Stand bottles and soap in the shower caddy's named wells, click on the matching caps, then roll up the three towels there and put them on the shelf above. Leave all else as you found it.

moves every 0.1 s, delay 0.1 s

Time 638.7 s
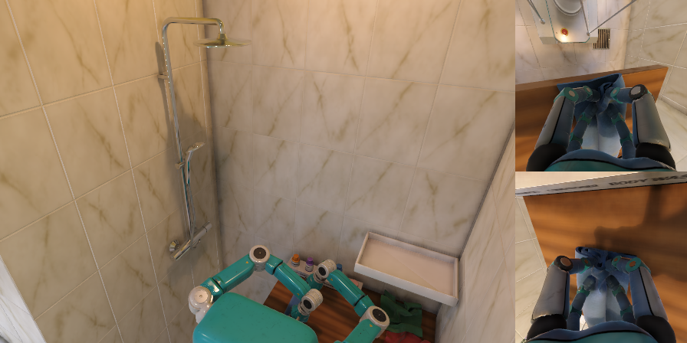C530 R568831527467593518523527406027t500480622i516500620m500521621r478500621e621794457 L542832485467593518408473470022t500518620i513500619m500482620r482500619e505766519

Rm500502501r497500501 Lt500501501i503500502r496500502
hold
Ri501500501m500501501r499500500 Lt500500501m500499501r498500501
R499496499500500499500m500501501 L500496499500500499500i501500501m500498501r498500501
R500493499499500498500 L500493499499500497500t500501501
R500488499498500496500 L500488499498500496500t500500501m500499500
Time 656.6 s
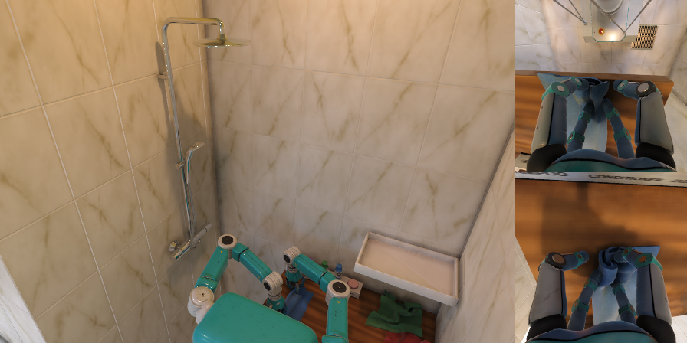C530 R552832535511599494527491404043t500468623i533500623m500525627r494500623e586780479 L525832494512599494404510473041t500532623i532500624m500477627r491500624e465772546

R488498508501500501500m500491498 L487499506501500502500
R489497507502500502500m500491498 L488498505501500503500m500510497
R494494504503500503500m500491498 L491495504501500504500
R499490502503500505500m500491498 L496492501502500505500m500510497
R504489499503500507500m500491497 L501490498503500506500m500510497
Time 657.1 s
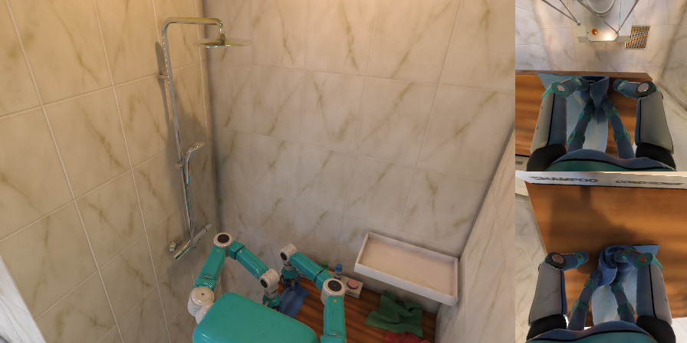C530 R548830538507600496528495404039t500468623i533500623m500521627r493500623e584779480 L521831497507600496404506473039t500532623i532500624m500479627r491500624e463769546

R508490496504500507500m500490497 L505490496504500507500m500510497
R511491494505500507500 L508491494504500508500m500510497
R511492494505500508500m500491497 L510493493504500508500m500510497
R512494493504500508500m500490497 L511495492504500508500m500510497
R512495493504501508500 L511496492504500508500m500510497
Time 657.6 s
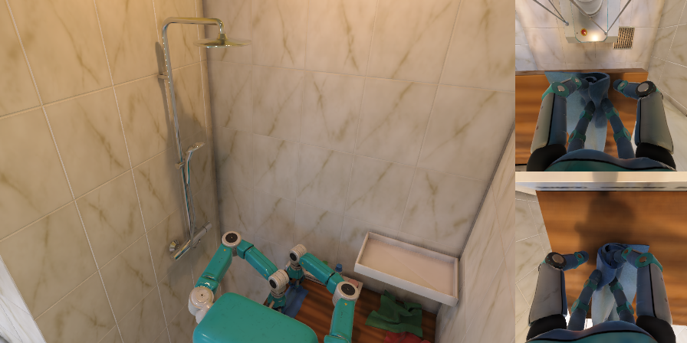C530 R553826535492600505528507404037t500468623i533500623m500519627r492500623e598780475 L525827495491600505404493473037t500532623i532500624m500481627r491500624e476764541

R512496493504501508500 L511496492504500507500m500511497
R513497493504500507500m500490497e522510488 L511498492504500507500
R513498493503500507500e521513486 L511499493504500506500m500511496
R513498493503500507500m500490496 L511499493504500506500m500512496
R512499493503500506500m500489496 L511500493503500506500
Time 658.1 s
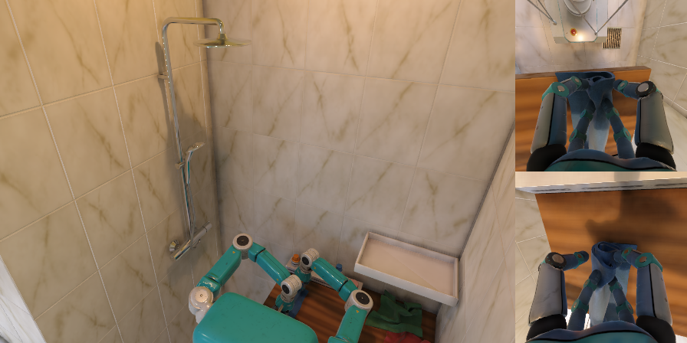C530 R559826532480597511526516405037t500468623i533500623m500518627r492500624e610785468 L531826492480597511405484472036t500532623i532500624m500482627r491500624e489762533

R512501493504500505500 L511502492503500506500
R512502494503500505500 L510503492503500505500
R512503494503500505500 L510504493503500505500
R512503494503500505500 L510505493503500504500
R512504494503500504500 L510505493502500504500
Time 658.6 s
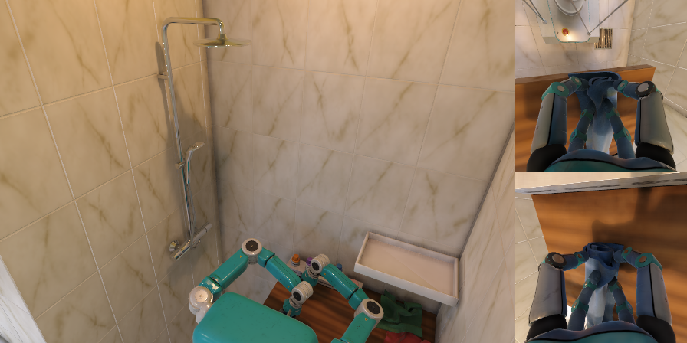C530 R564828529471594516524524406036t500468623i533500623m500518627r491500624e618790461 L536828488471594517407476471036t500532623i532500624m500482627r491500624e498763526

R511505494502500504500 L509506493502500504500
R510505495502500504500 L508506494502500504500
R509504497502500504500 L506505495502500503500
R506503497502500503500 L504504496501500502500
R503501499 L502502498
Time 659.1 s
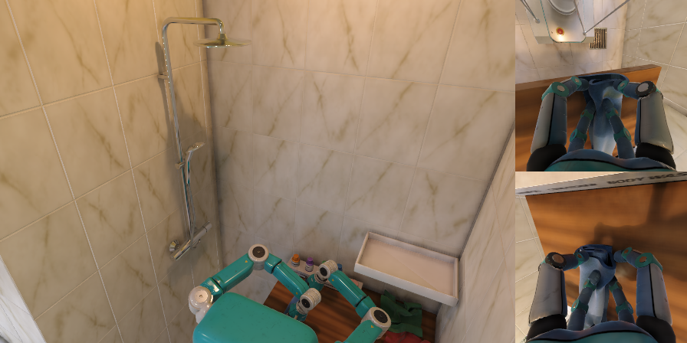C530 R569831526465591520522529407036t500468623i533500623m500518627r491500624e623794455 L540831486465591520409471470036t500532623i532500624m500482627r491500624e505766520

L500500499500500500500
hold
hold
Rt500503500i496500500m500502496r490500499 Lt500496500i495500499m500499496r491500499
Rt500495500i504500500m500523494r466500497 L500499499t500504500i504500499m500479493r468500497
R501499499t500488500i511500500m500533492r456500494 L501499498t500512500i512500500m500468492r457500495
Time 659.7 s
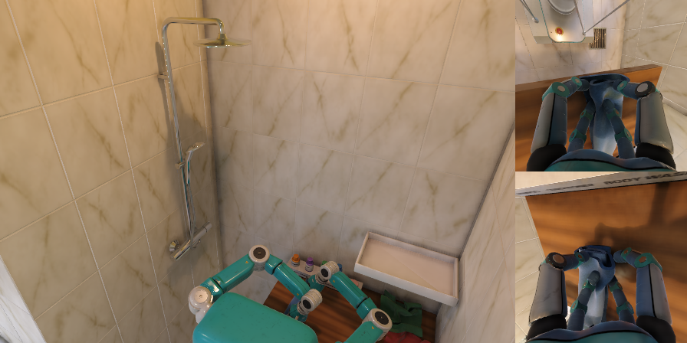C530 R569831527464591520522529407040t500468623i532500623m500522624r482500623e623795454 L540832486464591520409471470038t500531623i531500623m500479625r483500623e505766519

Rm500529496r459500493 Lm500470494r458500493
R500498499t500493500m500512500r483500498 Lm500486500r472500494
Rm500500502r502500502 Lm500499502r497500501
Rr509500504 Lm500504503r509500505
R500498499t500503500i495500500m500495502 Lr512500505
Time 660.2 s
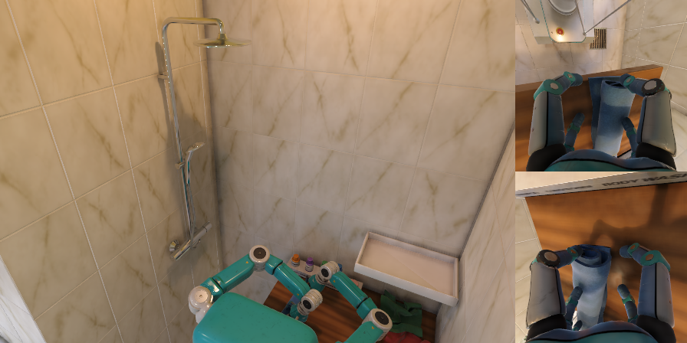C530 R569831526465591520522529407074t500457623i543500623m500544622r453500622e623795454 L541832486465591520409471470074t500543623i543500624m500456623r450500621e505766519

Rt500500501i500500501m500498501r505500502 L500498499r509500503
R500497498500500499500t500499500 L500496499500500499500t500496499i495500499m500504500
R501496498499500498500 L501496499t500492499i489500498m500510499r508500500
Ri501500500 L500497499499500499500t500493499i491500498m500508499
L500498499i494500500
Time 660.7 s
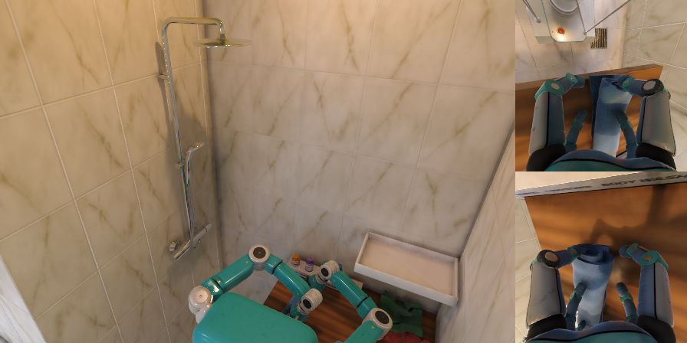C530 R570830526466592519523528407073t500457623i542500624m500543623r457500623e623794455 L541831486466592519409472470060t500537622i535500622m500464622r460500623e505765519

Lt500497500i497500500m500503500
hold
R499498500t500496500i505500500m500505500r496500500 L499498498m500500501
R499496499500500499500t500488500i513500500m500513500r487500500 L498496496500500499500
R500493499499500498500t500481500i521500500m500521500r479500500 L497494492499500497500
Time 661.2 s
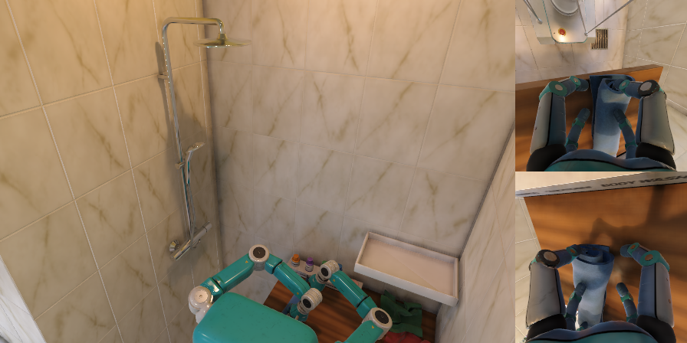C530 R570830526466592519523528407082t500452623i547500624m500547623r453500624e623793455 L541830485466592519409472470055t500534622i532500622m500465623r462500623e504765519

R501489498498500497500t500477500i524500500m500523500r476500500 L496488488498500495500i500500501
R501487498498500496500i517500499 L495482487496500493500t500505501i507500501m500496500r499500500
R501486498498500495500 L495478490496500492500t500509501i511500501m500492500r495500500
R501486499497500495500 L495477494496500492500
R500486499497500495500m500501500 L492479499496500494500t500505500e485487511
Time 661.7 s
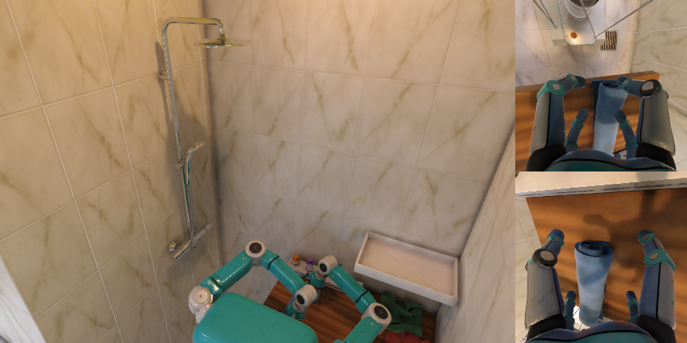C530 R571823526474595514525521405126t500429623i570500623m500570623r429500623e622787458 L539820480479597512405483472070t500542623i542500623m500459623r458500623e500760523

R499486498498500495500 L487482503497500496500i502500500
R498486498498500494500 L482486507498500497500
R497486497497500494500 L480490509
R494488496497500495500 L479492511
R492491495497500495500 L479492511500500499500
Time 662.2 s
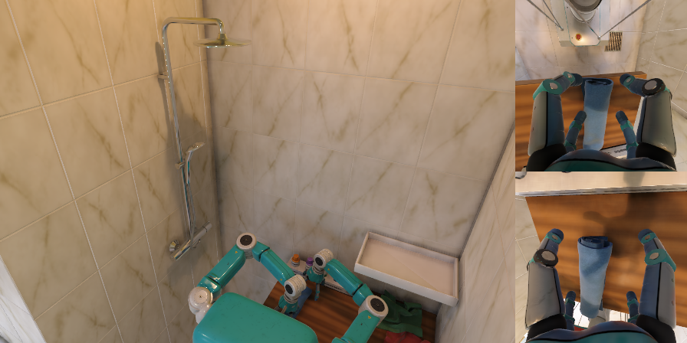C530 R570817525483598510526515405126t500429623i571500623m500571623r429500623e619781461 L530815484483598510405486472072t500543623i543500623m500457623r458500623e490756531

R490493494498500495500 L479492510
R488494493498500496500 L479492510
R489496492498500496500 L480492510499500500500
R489496493498500496500 L480492511
R489497492498500497500 L481494513
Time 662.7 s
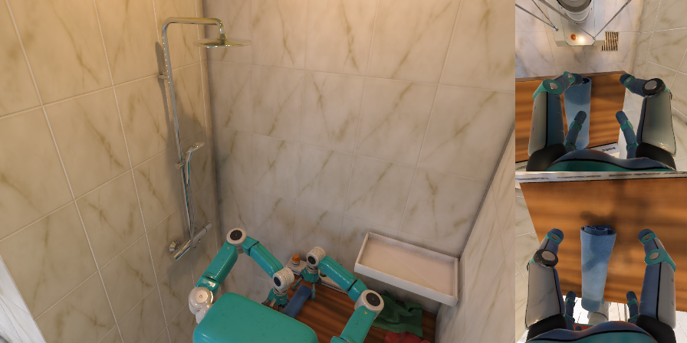C530 R564815521491599506527508404126t500429623i571500623m500571623r429500623e615777465 L519811490484598509405487473072t500543623i543500623m500457623r458500623e478755538

R489498491498500498500 L484495516
R490499490499500498500 L486496518e477497508
R490500491499500498500 L487497520
R490500490499500498500 L487498520501500501500
R490500490499500498500 L487498520
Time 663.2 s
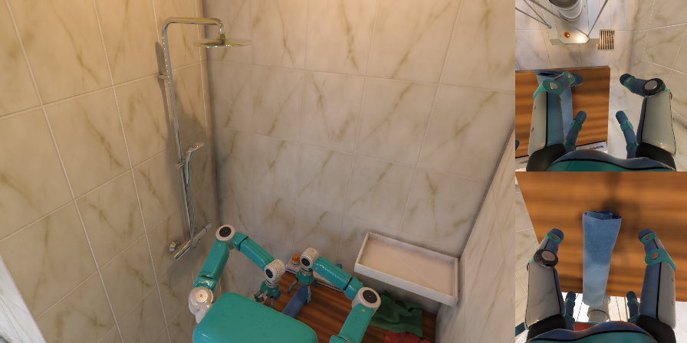C530 R559816517494600503527505404126t500429623i571500623m500571623r429500623e613776466 L512810500484598509405487472072t500543623i543500623m500457623r458500623e466754542

R490499490499500498500 L488498520
R490499491499500498500 L488498520
R490500491499500498500 L487498520501500501500
R490500490 L487497519
R490500490499500498500 L487497519
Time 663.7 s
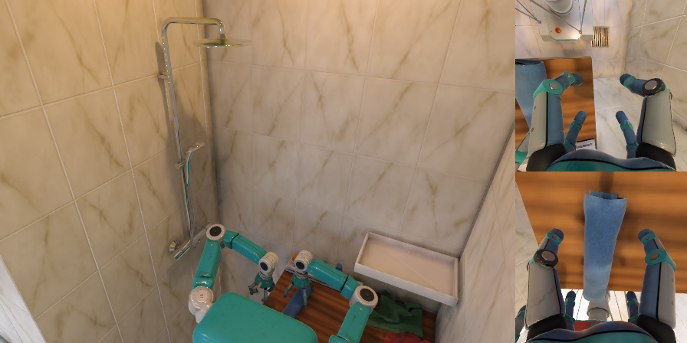C530 R554816512498600502527502404126t500429623i571500623m500571623r429500623e611776468 L505810512483598510405486472072t500543623i543500623m500457623r458500623e454756545

R491500490499500498500 L488498519501500501500
R492499492499500499500 L490498516
R494499495499500499500 L494498510
R497499497 L497498504
L498499501
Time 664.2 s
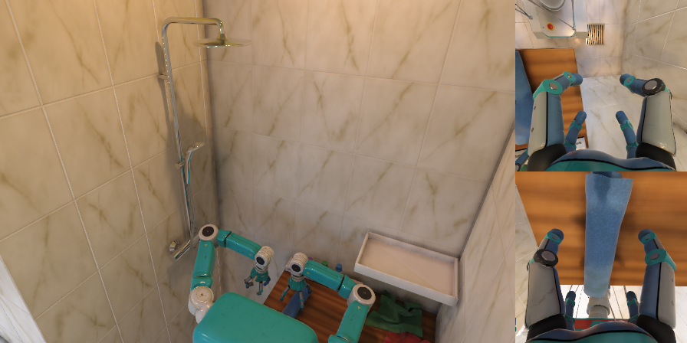C530 R550816509501600500527500404126t500429623i571500623m500571623r429500623e608775469 L501809519482598510405485472072t500543623i543500623m500457623r458500623e446757546

hold
hold
R499502499500501500500
R499506499500502500500
R499511499500503500500
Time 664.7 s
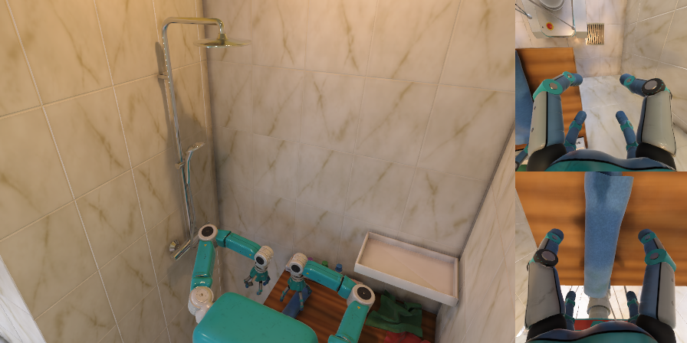C530 R550818509500600500526500403126t500429623i571500623m500571623r429500623e609776469 L501809519482598510405485472072t500543623i543500623m500457623r458500623e446757546

R499515499500505500500
R499517499500506500500
R499517499500505500500
R499516499501503500500
R499517499
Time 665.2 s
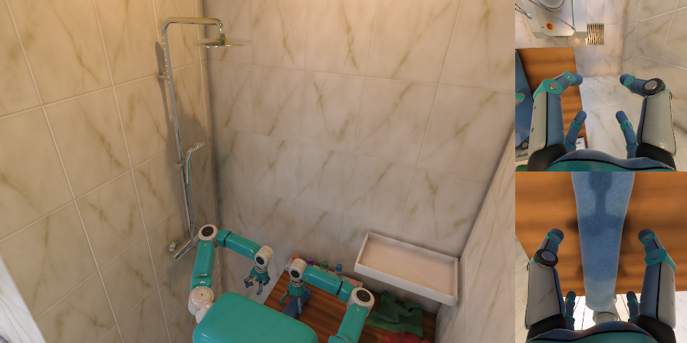C530 R550827509501600500518500402126t500429623i571500623m500571623r429500623e609781469 L501809519482598510405485472072t500543623i543500623m500457623r458500623e446757546

R499517499500501500500
R499516499
R500512499
R500508499
hold
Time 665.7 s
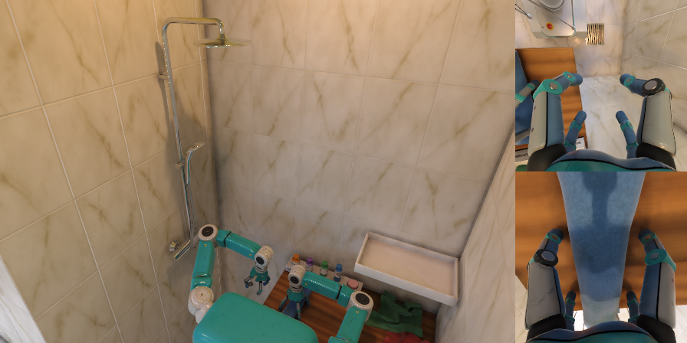C530 R550835509501600500517500401126t500429623i571500623m500571623r429500623e609786469 L501809519482598510405485472072t500543623i543500623m500457623r458500623e446757546

hold
hold
Rt500509500i492500500m500492500r508500500
R500499500t500512500i488500500m500488500r511500500
Rt500511500i488500500m500489500r510500500
Rt500508499i489500499m500489499r510500499
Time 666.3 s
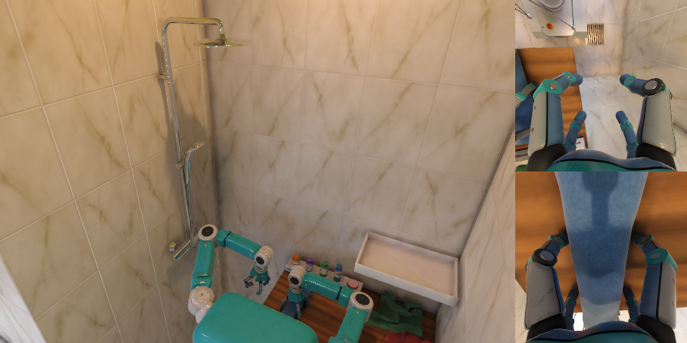C530 R550836509501600500517500401106t500440623i560500623m500560623r439500624e609786469 L501809519482598510405485472072t500543623i543500623m500457623r458500623e446757546

Rt500505500i489500500m500489500r510500500
Rt500505500i488500500m500488500r510500500
Rt500505500i487500500m500488500r511500500
Rt500507500i488500500m500488500r511500500
Rt500508500i488500500m500488500r511500500
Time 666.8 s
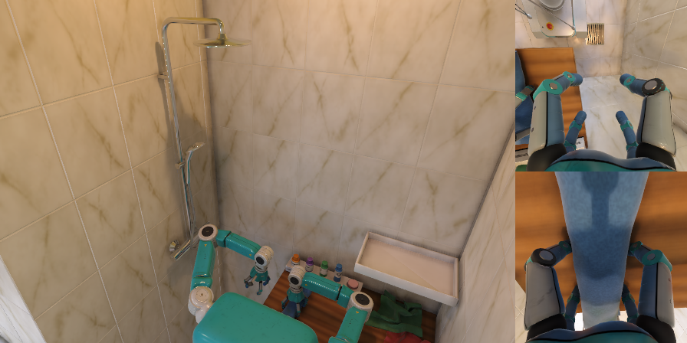C530 R550836509501600500517500401081t500449623i543500623m500544623r454500624e609786469 L501809519482598510405485472072t500543623i543500623m500457623r458500623e446757546

Rt500508500i494500500m500489500r512500500
Rt500508500i495500500m500495500r510500500
Rt500511500i496500500m500495500r506500500
Rt500501500r503500499
Rt500504499i490500498m500489498r509500498
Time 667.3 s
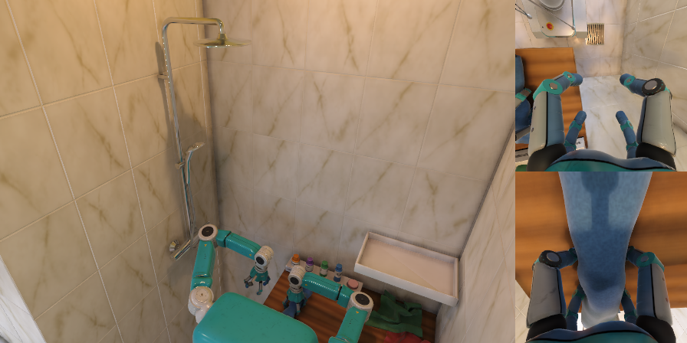C530 R550836509501600500517500401060t500461623i535500623m500534623r465500624e609786469 L501809519482598510405485472072t500543623i543500623m500457623r458500623e446757546

Rt500508498i485500496m500484496r515500496
Rt500510498i485500496m500484496r516500496
Rt500509499i488500497m500488497r513500497
Rm500493499r507500499
Rt500502500i498500501m500497500r503500500
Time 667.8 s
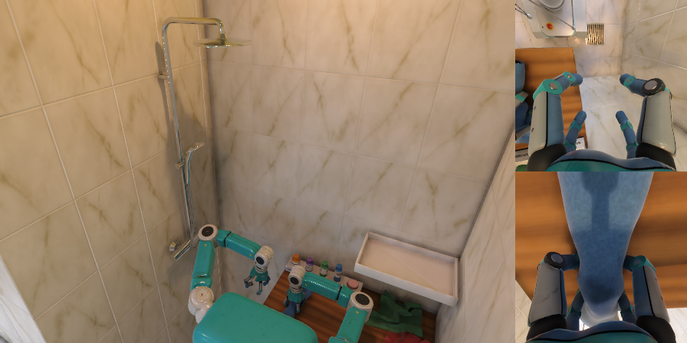C530 R550836509501600500517500401037t500470622i520500621m500520621r478500621e609786469 L501809519482598510405485472072t500543623i543500623m500457623r458500623e446757546

Rm500498500r502500500
Ri501500502m500499501r501500501
Rt500500501i501500501m500500501r500500501
Rt500499501i501500501
hold
hold
hold
Rr501500500
hold
Ri501500500
hold
Rm500500501r501500500
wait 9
R499495499
R499490499
R500483499
R500478499
